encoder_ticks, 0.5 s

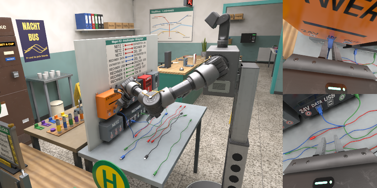R joints 40 -6 -76 77 -8 -94 98, 522 71 960, 58 -19 -79, -30 -95 0, 27. L joints 56 34 -48 86 -69 -47 104, 685 266 1090, 59 -7 -81, -12 -99 0, 15. Torso joints 934. Base. Camera 42 1335 1622, 37 -87 -32, -92 -38 -3
2501,1976,1181,2923,1953,975,3166,27,2688,2429,1505,3022,1266,1516,3229,15,934,0,0,2048

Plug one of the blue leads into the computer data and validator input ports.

2501,1975,1185,2914,1952,982,3163,27,2689,2424,1503,3005,1292,1517,3205,0,934,0,0,2048
